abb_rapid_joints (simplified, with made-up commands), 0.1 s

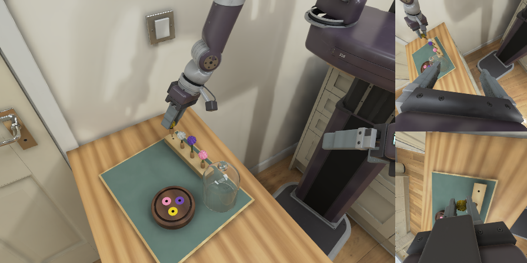R joints 24 22 78 57 0 -7 53, 477 -375 133, 45 -20 -87, -88 -28 -39, 27. L joints 2 36 7 116 54 53 -7, 373 52 300, -20 -65 -73, -69 62 -37, 94. Torso joints 928. Camera 778 92 651, -46 -53 -71, -75 67 -1
T_ROB_R: MoveAbsJ [24.0,22.1,78.5,56.8,-0.3,-7.0,52.7], v10, fine, tool0;
T_ROB_R: g_MoveTo 26.6;
T_ROB_L: MoveAbsJ [1.6,35.7,6.9,116.1,54.2,52.9,-7.0], v10, fine, tool0;
T_ROB_L: g_MoveTo 94.0;
Set_torso [927.6];

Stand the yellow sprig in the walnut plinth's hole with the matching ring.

T_ROB_R: MoveAbsJ [17.6,25.6,75.7,54.0,-0.6,-4.6,53.0], v300, fine, tool0;
T_ROB_R: g_MoveTo 24.3;
T_ROB_L: MoveAbsJ [1.6,35.8,6.9,116.0,54.2,52.9,-6.9], v10, fine, tool0;
